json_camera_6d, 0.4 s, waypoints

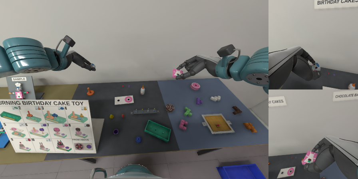R 191 -74 411, -67 31 67, 31 -70 64, 30, tips 15 14 124, 15 74 125, 6 43 65. L -201 -108 450, 53 24 81, 57 61 -55, 19, tips 16 -23 124, 15 -70 126, 7 -44 65. Base. Head 0 48. Camera 605, 0 -67 -74
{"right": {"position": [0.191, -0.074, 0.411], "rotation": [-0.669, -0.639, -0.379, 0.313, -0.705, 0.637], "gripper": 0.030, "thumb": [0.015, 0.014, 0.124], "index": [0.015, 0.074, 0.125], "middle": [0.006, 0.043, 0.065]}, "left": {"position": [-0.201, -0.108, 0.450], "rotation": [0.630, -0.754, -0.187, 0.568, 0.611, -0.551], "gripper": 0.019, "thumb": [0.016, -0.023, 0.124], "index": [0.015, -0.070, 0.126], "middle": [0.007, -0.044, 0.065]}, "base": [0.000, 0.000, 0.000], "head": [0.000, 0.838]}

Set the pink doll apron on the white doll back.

{"right": {"position": [0.192, -0.074, 0.413], "rotation": [-0.668, -0.640, -0.379, 0.313, -0.704, 0.638], "gripper": 0.015, "thumb": [0.015, 0.022, 0.124], "index": [0.016, 0.068, 0.125], "middle": [0.006, 0.043, 0.065]}, "left": {"position": [-0.199, -0.108, 0.451], "rotation": [0.631, -0.753, -0.185, 0.568, 0.611, -0.551], "gripper": 0.004, "thumb": [0.015, -0.030, 0.123], "index": [0.016, -0.063, 0.124], "middle": [0.007, -0.044, 0.065]}, "base": [-0.011, 0.029, 0.017], "head": [0.001, 0.838]}
